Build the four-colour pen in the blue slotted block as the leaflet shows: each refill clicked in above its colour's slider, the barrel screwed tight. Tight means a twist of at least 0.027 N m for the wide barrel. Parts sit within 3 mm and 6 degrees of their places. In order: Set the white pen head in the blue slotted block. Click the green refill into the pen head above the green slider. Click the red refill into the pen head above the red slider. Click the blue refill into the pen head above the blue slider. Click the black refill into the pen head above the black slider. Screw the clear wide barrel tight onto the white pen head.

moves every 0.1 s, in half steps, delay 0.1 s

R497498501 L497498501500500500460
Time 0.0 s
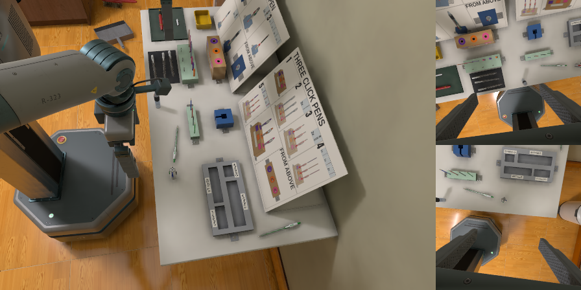C561 R463661334500600500512500401128e411559275 L475651431500600500512500401128e449603509

R496498495e505512489 L499502495500502500460
R494498482e501532468 L498508485500504500460e506494487
R488498458e486548442 L500522462500512500460e510486471
R482500426e463560426 L501534437500518500460e520490451
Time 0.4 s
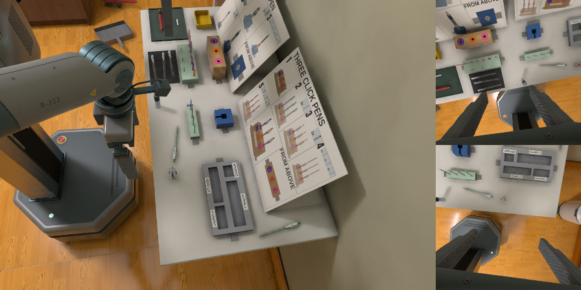C561 R462661332500600500512500401128e411561273 L475652430500600500511500401071e450603509

R475498398e440568414 L502548412500526500482e535508430
R472498380 L502558396500530500500e545526415
R472498373 L502564389498532499500
R471498370 L503566387498534499500
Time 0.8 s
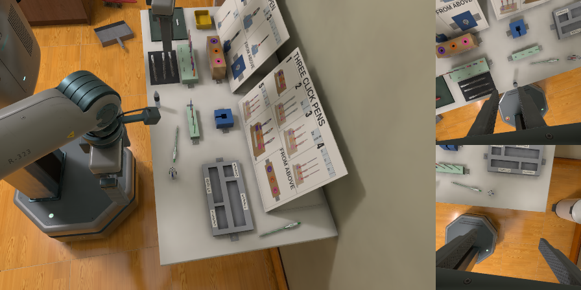C561 R459661315500600501512501401128e402573258 L476661415499600501496501400039e454603498

R470498369e415590432 L503566387498534499500
R470498369e414580445 L505566388498534499500
R469498374e420562463 L506566387498534499500
R470498381e425548473 L503566387498534499500
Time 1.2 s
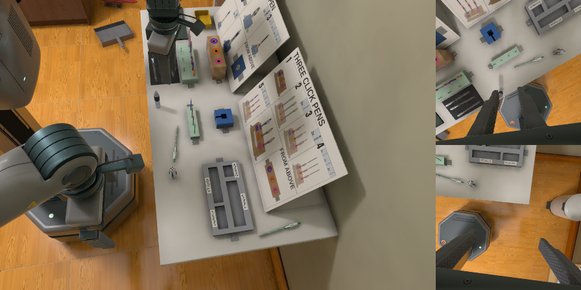C561 R455661293500600502512502401128e386589244 L478672396499600500476500403039e462610481

R475498403 L503566387499534497500
R481496427 L503566387499534497500
R487496457 L505564388499534497500
R492496479 L505566388498534499500
